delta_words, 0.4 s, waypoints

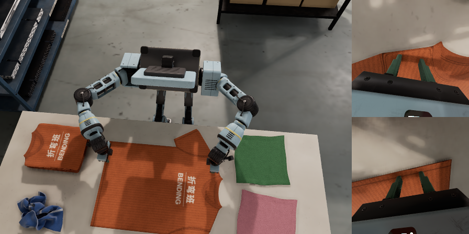R -446 1576 546, 0 100 1, 11 -1 99, 45. L 174 1578 477, 0 100 0, -12 0 -99, 45. Base. Camera 2418, -2 89 46, 100 3 0

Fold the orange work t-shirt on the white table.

R down 5 away 1 L down 4 B500500500
